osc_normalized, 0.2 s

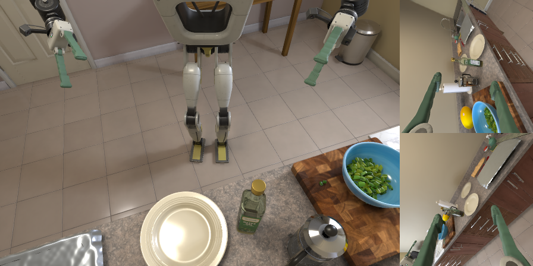R 515 -377 332, 82 47 -34, 8 -67 -74, 124. L 514 351 337, 78 -47 -41, -39 14 -91, 124. Camera 1100 88 819, -59 -8 -80, -7 100 -5

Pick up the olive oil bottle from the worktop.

[0.101, 0.157, -0.083, 0.226, 0.141, -0.051, -1.00, 0.231, -0.149, -0.196, -0.316, 0.155, 0.264, -1.00]
